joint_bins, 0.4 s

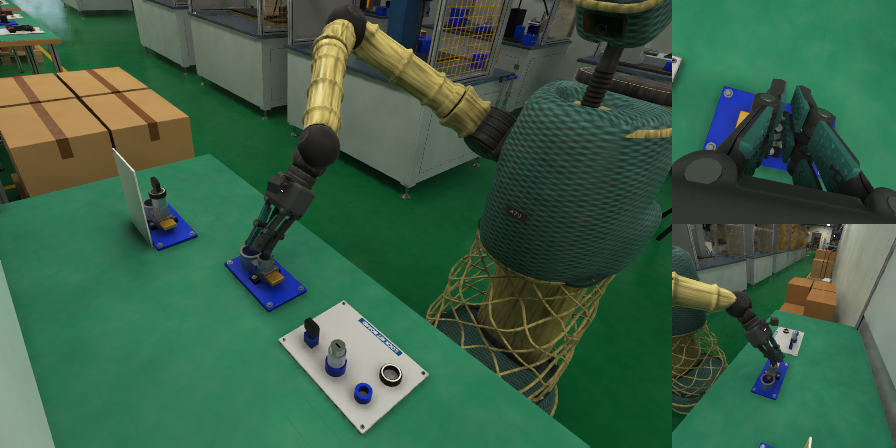R joints 129 40 48 109 -103 -47 -113, 844 -175 110, 62 8 -78, 12 -99 0, 9. Torso joints 507. Camera 1108 431 616, -49 -66 -57, -83 56 7

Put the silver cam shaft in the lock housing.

126 128 126 129 123 131 132 1 128
